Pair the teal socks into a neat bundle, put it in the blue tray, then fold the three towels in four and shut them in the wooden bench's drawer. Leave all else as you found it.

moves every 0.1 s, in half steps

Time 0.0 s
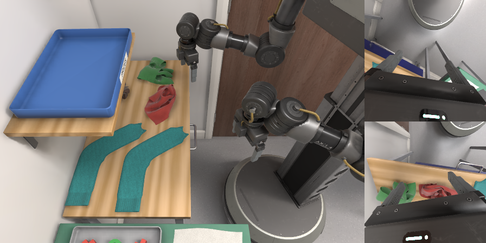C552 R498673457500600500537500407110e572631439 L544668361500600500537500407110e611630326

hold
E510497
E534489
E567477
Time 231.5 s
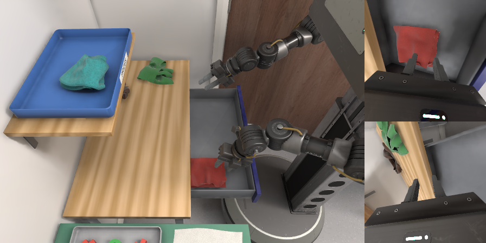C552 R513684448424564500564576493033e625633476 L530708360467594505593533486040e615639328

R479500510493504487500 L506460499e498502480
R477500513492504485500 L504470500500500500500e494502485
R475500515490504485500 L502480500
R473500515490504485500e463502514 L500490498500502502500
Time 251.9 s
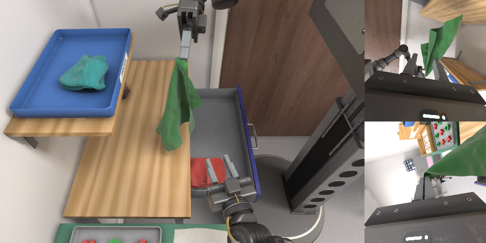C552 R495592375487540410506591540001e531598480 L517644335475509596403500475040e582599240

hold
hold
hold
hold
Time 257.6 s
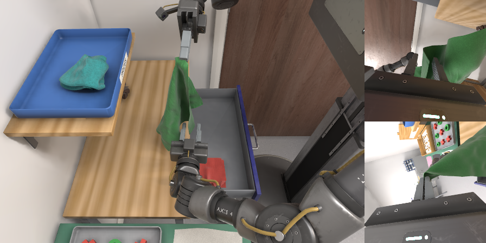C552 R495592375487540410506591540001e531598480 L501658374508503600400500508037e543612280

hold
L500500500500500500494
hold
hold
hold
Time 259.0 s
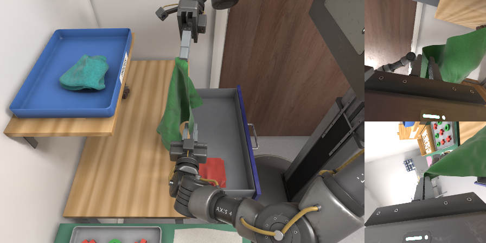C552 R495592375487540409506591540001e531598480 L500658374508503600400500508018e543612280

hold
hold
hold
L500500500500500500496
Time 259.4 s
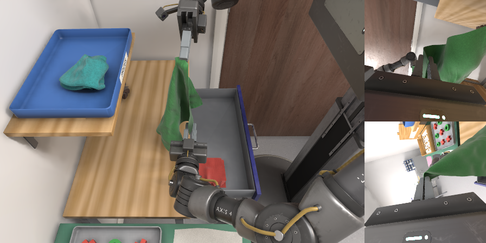C552 R495592375487540410506591540001e531598480 L500657374509503600400500509006e543611280

hold
hold
hold
L500500500500500500495
hold
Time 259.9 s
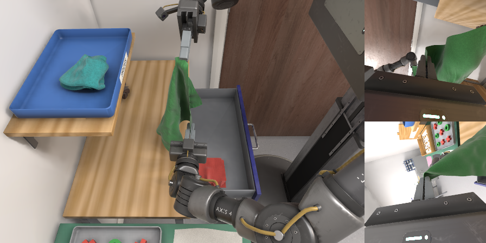C552 R495592375487540410506591540001e531598480 L500657374508503600400500508002e543611280

hold
hold
hold
hold
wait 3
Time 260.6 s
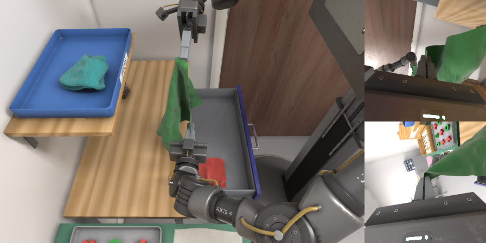C552 R495592375487540410506591540001e531598480 L500657374508503600400500508002e543611280

R504500500500504500500 L504498498495498507500
R508502501500508500500 L510496495491496511500
R516506500502510500500 L515490490487496513500
R524508501502510498500 L521486488488496515500
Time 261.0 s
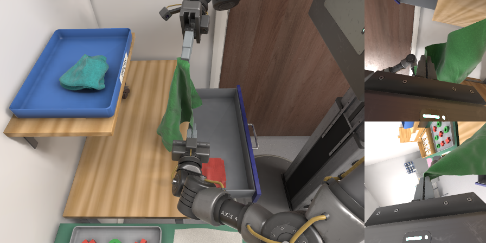C552 R497593375483541410508591540001e532600481 L502657373506509599400494507002e545611275

R528512503502510498500 L526484483486496518500e526482445
R530514503502512500500 L528484481484494520500
R533516504502514500500 L528482479484494522500
R533516504502514498500 L530480477482494522500
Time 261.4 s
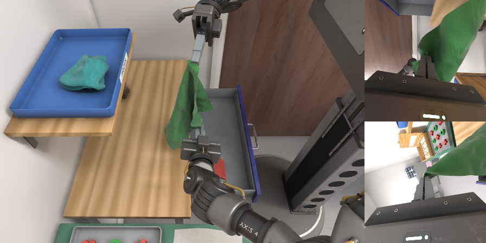C552 R503596376475542413513591540001e535603482 L507653369500521598402480504002e551607263

R531518505502514498500 L530480477482494522500
R529518505502514500500 L526480477482494522500
R525520505502514500500 L519482476482494522500
R517520506502514498500 L513484476484496522500
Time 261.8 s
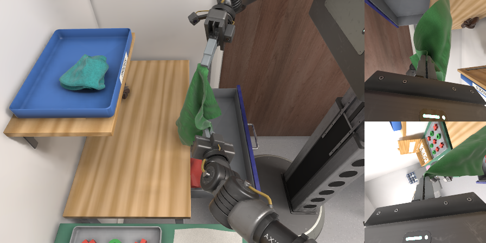C552 R509600377466544417518590540001e539607483 L513649364491534594406465503002e557602254

R513522507502514498500 L510486477484496522500
R509522509502514500500 L505486475482494522500
R507522511502516500500 L503486472480492522500
R506526513504516498500 L503484470481492524500
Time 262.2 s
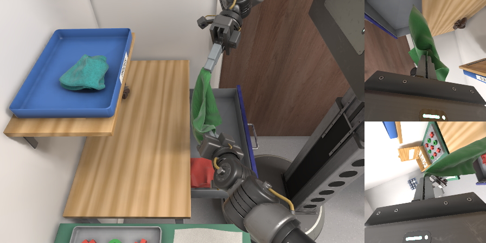C552 R511604378459545421522589539001e543611483 L514646359482542589412453505002e561597247

R506528515504516498500 L503484470481494524500
R506530517502516498500 L503486470481494524500
R504530520502518500500 L501488472481494524500
R504532522502518500500 L501490474480494522500
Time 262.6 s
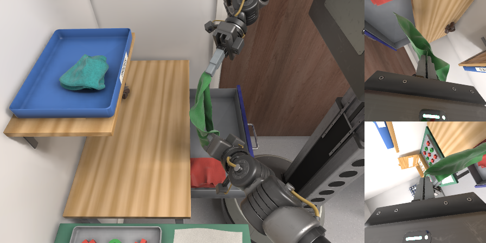C552 R512610382451547427528588538001e549615483 L514643353470550581421439508002e565593242

R504532520504516498500 L502492480482494522500
R502530520502514498500 L502494484484494522500
R500530520502514498500 L501494490486494520500
R500532522502512500500 L499496494488496515500
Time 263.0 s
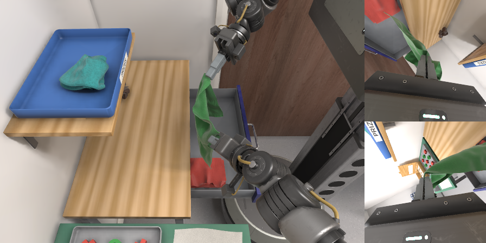C552 R513618387443549435534587536001e559622483 L515641348457554572432428514002e569593240

R503532526502510500500 L497498494487496513500
R501534528502512500500e597544483 L497498494488496515500
R501534530502512500500e602542477 L498498496488496515500
R503536532502512500500e604538474 L500498496488496515500
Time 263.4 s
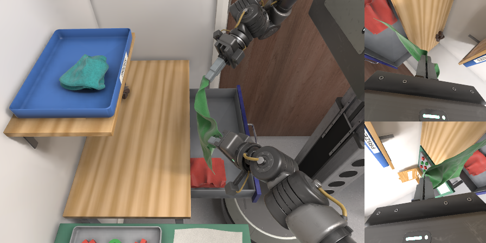C552 R513625392438551440537586534001e578631480 L514641347449556565440423519002e571594241

R502536532500510500500e598530475 L498496496490496515500
R500536532500510498500e593524472 L496498496490496515500
R500534532502512498500e583516471 L496498496489496513500
R501532530502512500500e577512471 L496498496489496513500
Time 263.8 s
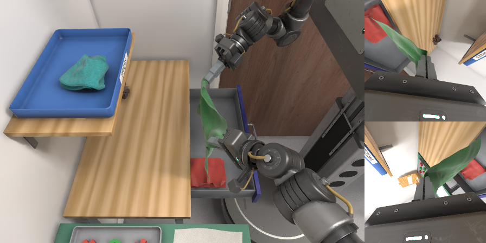C552 R513631398435551444540586532001e597636475 L514641346442555560447419524002e574598242

R501530528502510500500e567510472 L496498496489496513500
R501528526502508500500 L498498496491496511500
R500522522500508500500 L498500498491496511500
R502518518500508500500 L498500498491496511500
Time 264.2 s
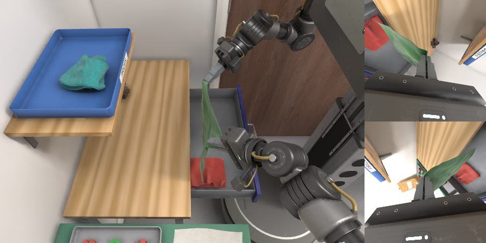C552 R513638404432552449542585531001e609637470 L513640345436554555453416528002e577602244

R501512512502508498500 L498498500493498509500
R501508508502506498500 L500498500495498507500
hold
R500502502500502500500 L498500500498500502500
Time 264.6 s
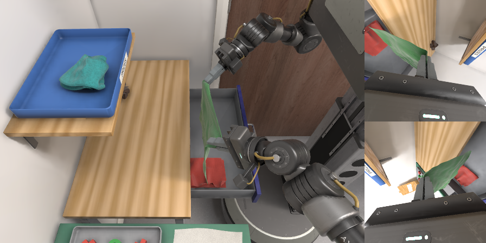C552 R513640407430553453544585529001e613637467 L513640345432553551457415531002e580606246

L498500500
hold
hold
hold
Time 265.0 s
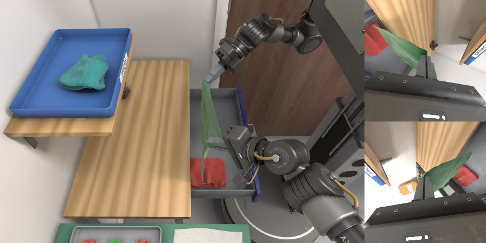C552 R514640407429553453544585529001e614637466 L512640346432553550458415532002e580606246

hold
hold
hold
hold
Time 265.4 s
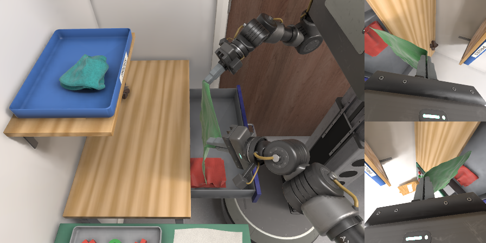C552 R514640407429553453544585529001e614637466 L512640346432553551458415532002e580606246

hold
hold
hold
hold
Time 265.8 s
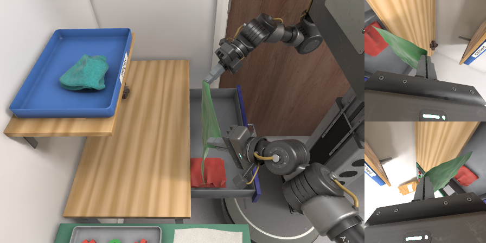C552 R514640407429553453544585529001e614637466 L512640345432553551458415532002e580606246

hold
hold
hold
hold
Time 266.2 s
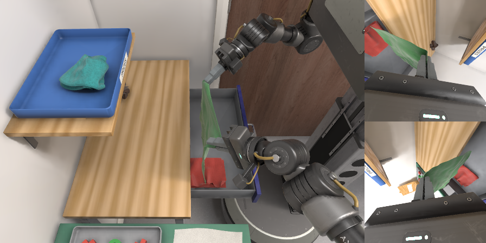C552 R514640407429553453544585529001e614637466 L512640345432553551458415532002e580606246

hold
R498502504 L500502502500498500500
R497506506500502500500 L498506504e497508508
R495512513500504498500 L497512508500496500500e496516515
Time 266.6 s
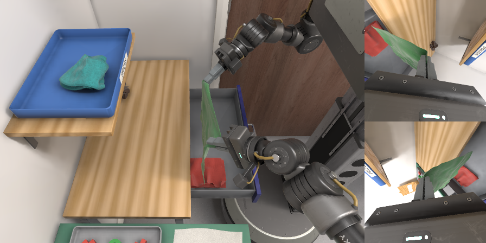C552 R513641407429553453544585529001e614637466 L512641346432553550457415531002e579607247

R496518517502504498500 L495518513498494498500e500524522
R494524519502504498500 L494522517498494498500
R492526521502504498500 L492524517498494498500
R490526521502506498500 L492528517500494498500
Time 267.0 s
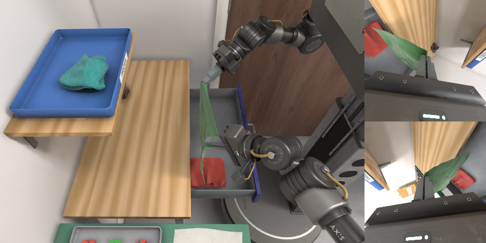C552 R512645410429554455546584528001e616637466 L511645349430554547455416531002e580612253

R488528521 L490528517500494498500
R488526517502504498500 L487524513498494500500
R490524515502506498500 L489524511498494500500
R487520511500506498500 L487522509500494498500
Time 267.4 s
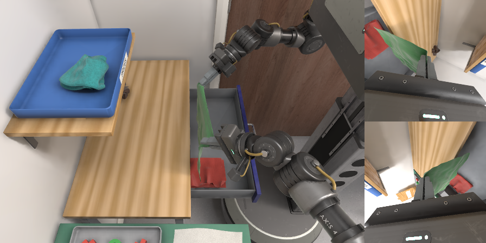C552 R509651415428556459549583528001e617637465 L509651352429556543453417529002e581618259

R487520509500506498500 L485518506500494498500
R481518508502506498500 L480516502498494498500
R477518507502506498500 L478518504498494498500
R475516507502506498500 L476518505500494498500
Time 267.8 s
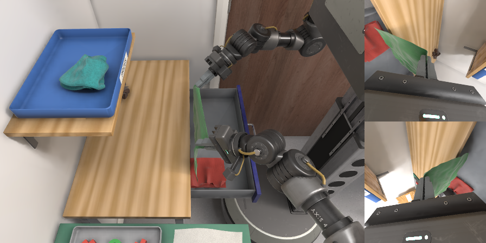C552 R506655416427557462551582526001e616638462 L505655354428557539450418528002e579621264

R473516507502508498500 L474516503500494498500
R472518505e485506473 L472516503498494498500
R470518505500506500500e483506476 L470518501498494498500
R470520505500506498500 L468518502500494500500
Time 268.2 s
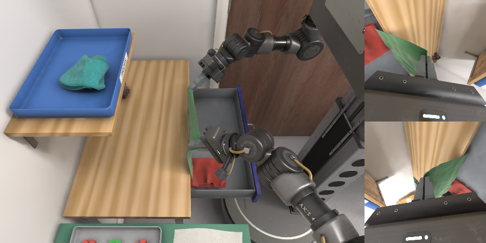C552 R500659417426558465553582524001e612639458 L499659354427558535448419526002e576623268

R468522503502508498500 L468520502500496500500
R466524502502508498500 L468524500500496498500
R464524502502506498500 L466526498500494498500
R462528502502506498500 L462530498498494498500
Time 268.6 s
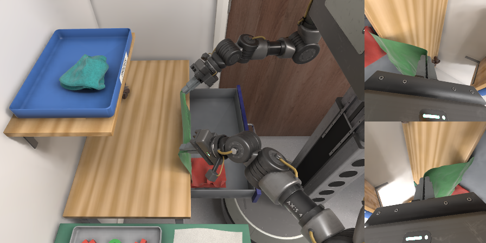C552 R492664418426559469555580523001e607640454 L492664354426559533446419524002e573624271

R458532501500506498500 L458532501498494498500
R456534501500506498500 L456532501500494498500
R456534503502508498500 L456534499500494498500
R458532501 L458532499500494498500
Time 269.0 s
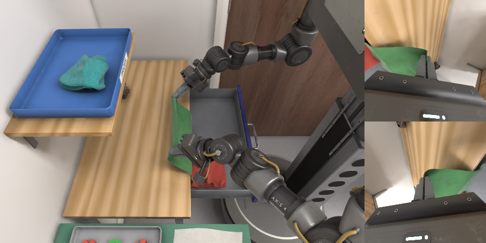C552 R484670418425560472557580521001e599640451 L483670355426560529444420522002e568626277

R458530501502506498500e462498480 L458530499500494498500
R456528503500506498500e462498480 L458528499498494498500
R458526503500506498500 L458526501500494498500
R462522500502506498500 L460522498500496498500
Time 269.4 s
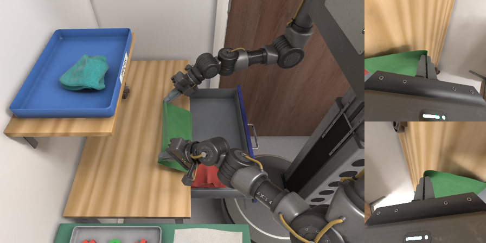C552 R474678418425561475559579518001e591640447 L473677354425561525442421520002e563626283

R462520500 L462520500500496498500
R460518500500504498500 L462518498500496498500
R458518503500504498500 L458518501500496498500
R458518503502504498500 L458518499498496498500
